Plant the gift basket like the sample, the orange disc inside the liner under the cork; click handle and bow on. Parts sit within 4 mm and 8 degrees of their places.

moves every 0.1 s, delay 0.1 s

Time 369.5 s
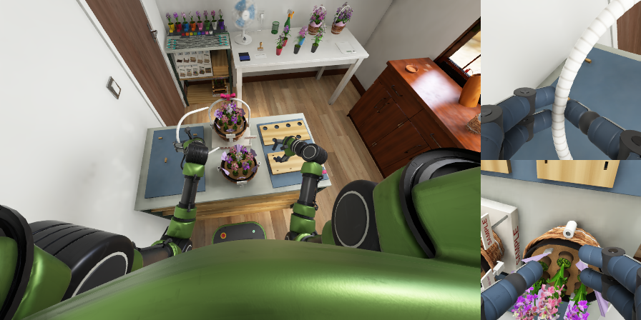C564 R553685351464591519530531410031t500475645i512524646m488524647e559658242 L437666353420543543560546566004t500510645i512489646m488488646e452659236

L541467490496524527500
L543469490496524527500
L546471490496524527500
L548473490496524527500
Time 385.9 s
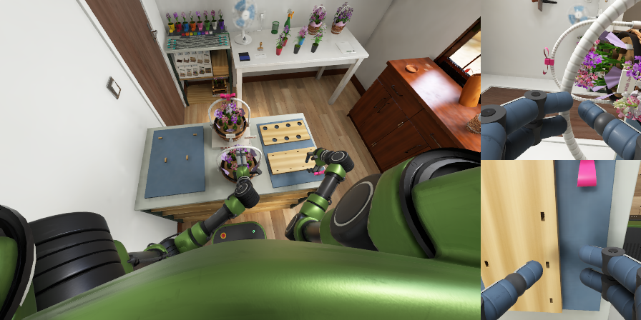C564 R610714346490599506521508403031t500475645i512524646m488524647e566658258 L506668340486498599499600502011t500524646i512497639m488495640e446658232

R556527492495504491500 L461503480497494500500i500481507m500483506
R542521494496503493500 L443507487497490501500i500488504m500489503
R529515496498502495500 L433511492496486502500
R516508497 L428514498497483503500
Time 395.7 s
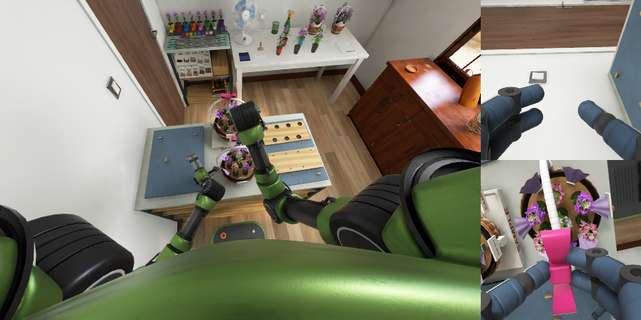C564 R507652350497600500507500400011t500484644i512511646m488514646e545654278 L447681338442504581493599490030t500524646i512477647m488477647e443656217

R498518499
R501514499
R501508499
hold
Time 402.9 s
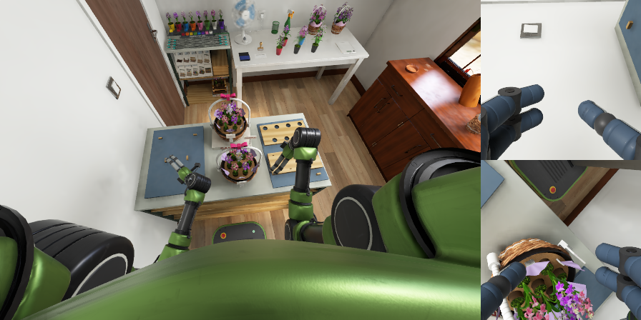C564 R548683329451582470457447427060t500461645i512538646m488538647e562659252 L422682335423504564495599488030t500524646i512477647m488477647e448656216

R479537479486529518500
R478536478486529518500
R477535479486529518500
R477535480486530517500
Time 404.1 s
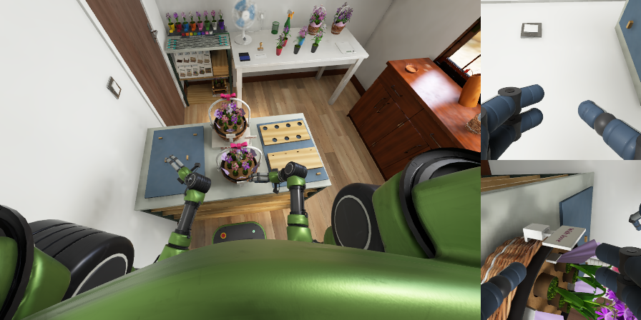C564 R525709324410543502457410488060t500461645i512538646m488538647e560657236 L422682335423504564495599488030t500524646i512477647m488477647e448656217

hold
hold
R497499502
R494499506
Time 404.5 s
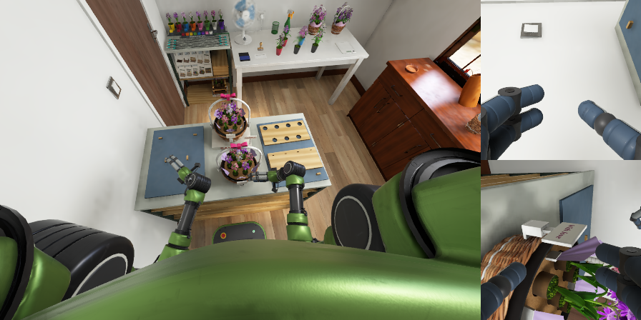C564 R525709324410543502457410488060t500461645i512538646m488538647e560657236 L422681335423504564495599489030t500524646i512477647m488477647e448656217

R493499508
R494500507
R496500504
R497500503
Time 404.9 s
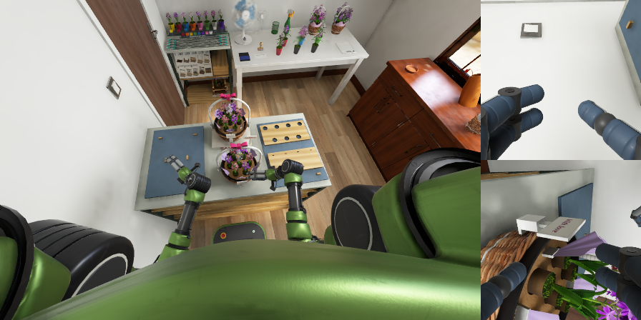C564 R523709327410543502457410488060t500461645i512538646m488538647e561657238 L422682335423504564495599488030t500524646i512477647m488477647e448656217

hold
hold
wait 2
R500499500
R499499501
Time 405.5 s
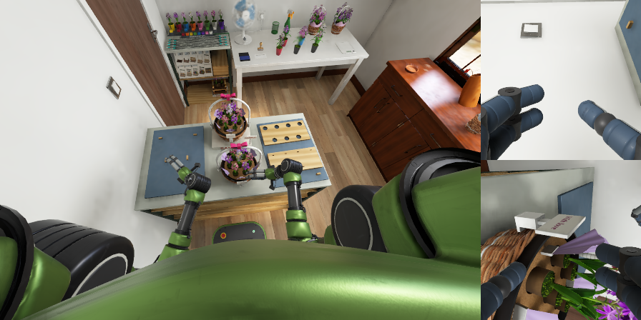C564 R522709328410543502457410488060t500461645i512538646m488538647e561657239 L422682335423504564495599488030t500524646i512477647m488477647e448656217

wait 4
R499500500
hold
R499500501t500500501
R499499501
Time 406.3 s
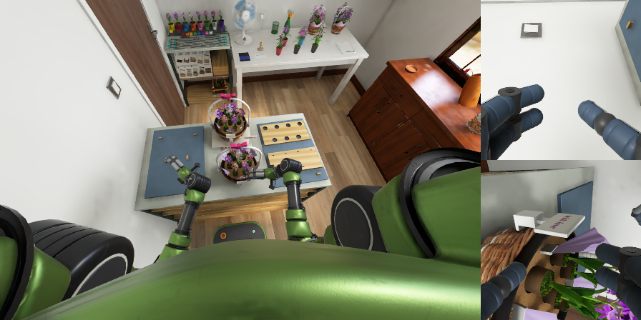C564 R522709328410543502457410488060t500461645i512538646m488538647e561658240 L422681335423504564495599488030t500524646i512477647m488477647e448656217

hold
Rt500501500
hold
hold
R499500500
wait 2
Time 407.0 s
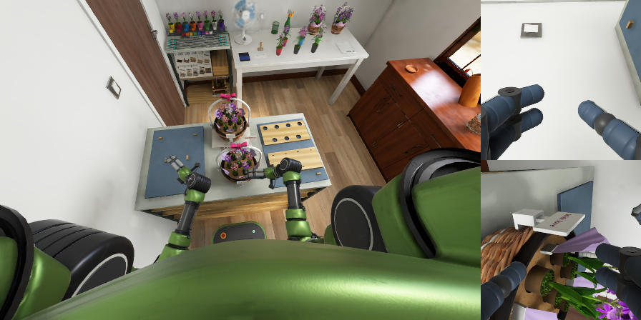C564 R521709329410543502457410488060t500461646i512538646m488538647e561658240 L422681335423504564495599488030t500524646i512477647m488477647e448656217

hold
R505498493
R510496486
R516495480501499499500
R518493478502497498500
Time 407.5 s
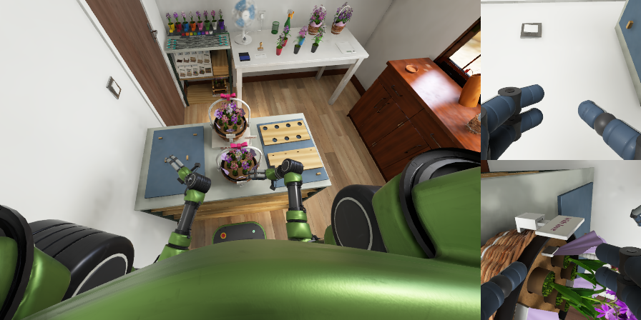C564 R524708325410543502457411488060t500461646i512538646m488538647e561657236 L422682335423504564495599488030t500524646i512477647m488477647e448656217

R521489481504492495500
R523484487507486491500
R524478496510479488500
R525472504511475485500
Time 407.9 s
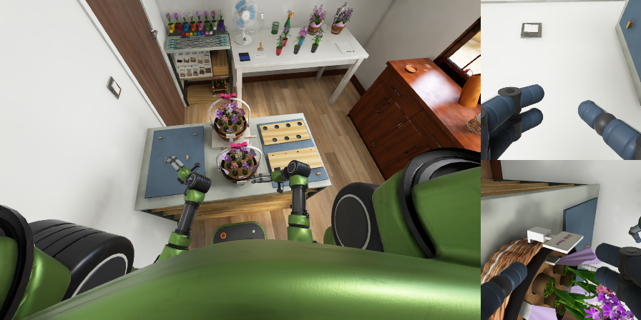C564 R532704321414551494452416475059t500461646i512538646m488538647e559657235 L422681335423504564495599489030t500524646i512477647m488477647e448656217

R524468511512473484500
R524465515513472483500
R523464516513472483500
R523464516513472483500
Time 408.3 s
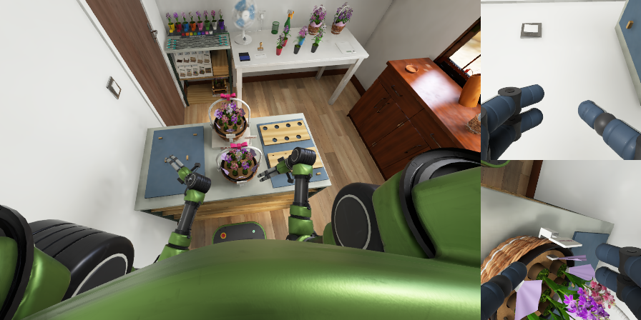C564 R540693325431568477450432447059t500461646i512538646m488538647e561658244 L422682335423504564495599488030t500524646i512477647m488477647e448656217

R522463515513472483500
R521462515513473483500
R521460512514473482500
R520459508515475483500
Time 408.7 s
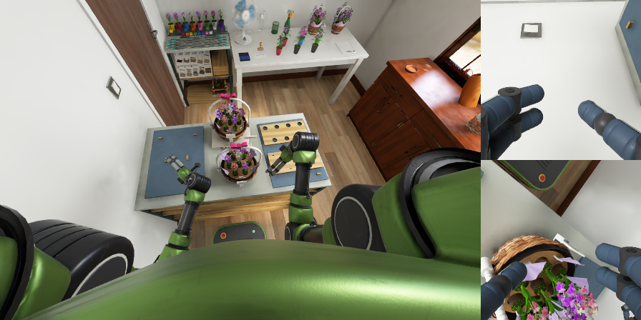C564 R548680330455584471459452423059t500461646i512538646m488538647e562659253 L422682335423504564495599488030t500524646i512477647m488477647e448656217

R517460500515478484500
R514463494514482486500
R510469491511486490500
R507477491508490493500
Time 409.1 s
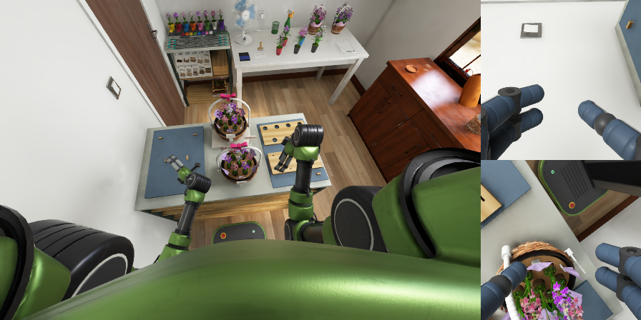C564 R554668330477595478473472408059t500461646i512538646m488538647e562659254 L422681335423504564495599488030t500524646i512477647m488477647e448656217

R504487493505495496500
R502494496
hold
hold
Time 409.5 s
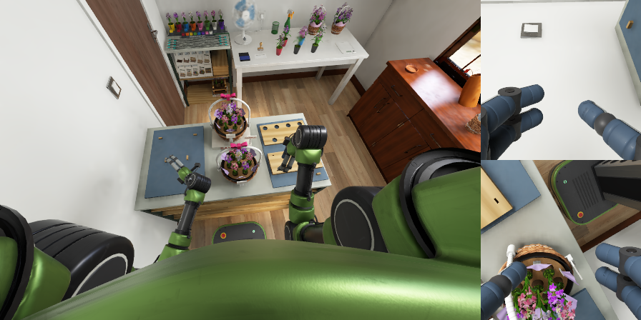C564 R555665329481596482476477406059t500461646i512538646m488538647e562659253 L422682335423504564495599488030t500524646i512477647m488477647e448656217

hold
hold
hold
hold
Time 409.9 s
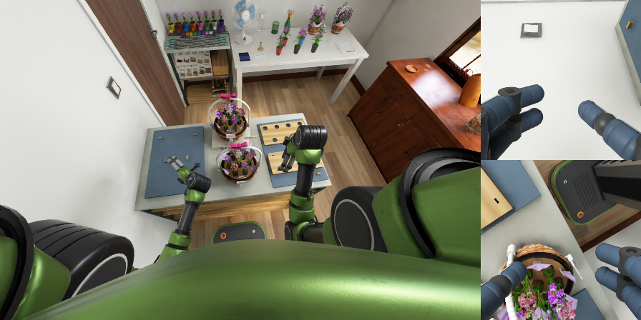C564 R555665329481596482476477406059t500461646i512538646m488538647e562659253 L422682335423504564495599488030t500524646i512477647m488477647e448656217

hold
hold
hold
hold
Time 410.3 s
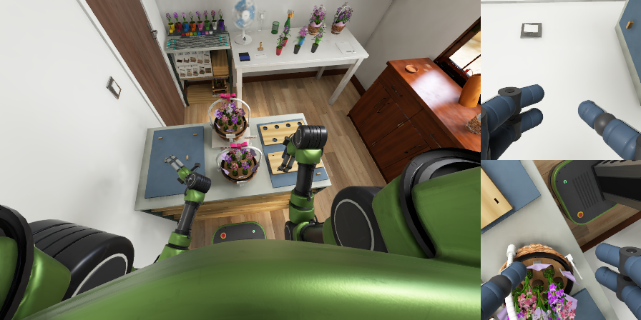C564 R555665329481596482476477406059t500461646i512538646m488538647e562659253 L422682335423504564495599488030t500524646i512477647m488477647e448656217

done
